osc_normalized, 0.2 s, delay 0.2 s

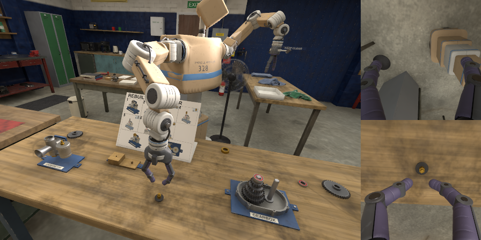R 346 -599 95, 0 0 -100, 86 51 0, 26, tips 0 -21 146, 0 21 147. L 326 389 393, 0 0 -100, 0 -100 0, 126, tips 0 75 146, 0 -74 147. Base. Camera 679 -868 544, -61 66 -44, 72 69 5

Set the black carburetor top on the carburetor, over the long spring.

[0.003, -0.002, -0.040, 0.000, 0.000, 0.000, 0.58, 0.000, 0.000, 0.000, 0.000, 0.000, 0.000, 0.000, 0.000, 0.000, 0.000, 0.000, 0.000, -1.00, 0.000, 0.000, 0.000, 0.000, 0.000, 0.000, 0.000, 0.000, 0.000]
